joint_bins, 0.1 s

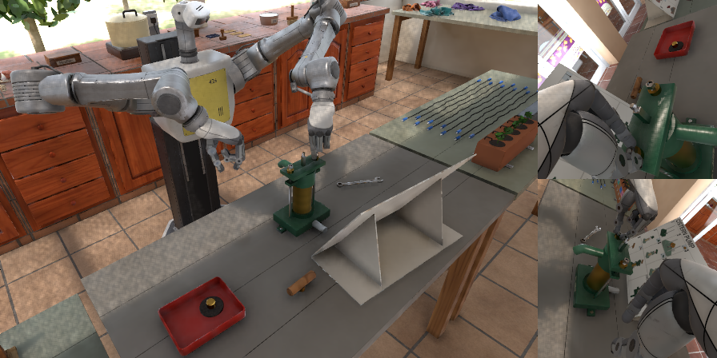R joints 106 82 -86 114 120 -54 -8, 596 -226 265, 0 0 -100, 51 86 0, 11, tips 15 31 134, 16 70 135, 7 47 80, -11 43 71. L joints 120 53 -109 108 100 -33 30, 658 35 222, 0 1 -100, -67 74 1, 1, tips 16 -38 135, 18 -62 136, 7 -48 68, -11 -46 60. Torso joints 595. Base. Camera 1269 -652 765, -63 53 -57, 65 76 -3

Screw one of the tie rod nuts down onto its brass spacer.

128 128 128 128 128 128 128 28 128 128 128 128 128 128 128 128 128 128 128 128 112 124 154 111 152 104 73 1 128 128 128 128 128 128 128 128 128 128 128 128 128 128 128 128
